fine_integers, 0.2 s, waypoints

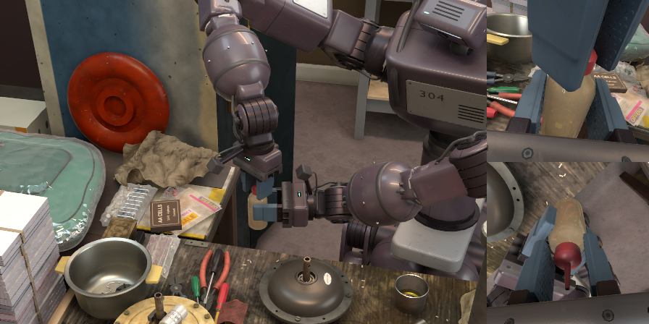R 591 -306 189, 0 0 -100, -34 -94 0, 32. L 589 -304 143, 44 -90 -1, -90 -44 0, 41. Camera 1664 220 1072, -73 -38 -56, -45 89 -1
59054,-30570,18910,-30906,5499,59,3170,58947,-30374,14305,15411,-9605,15266,4092

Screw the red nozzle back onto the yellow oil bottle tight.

59051,-30575,19010,-31337,-2003,67,3170,58932,-30377,14363,15401,-9607,15273,3912
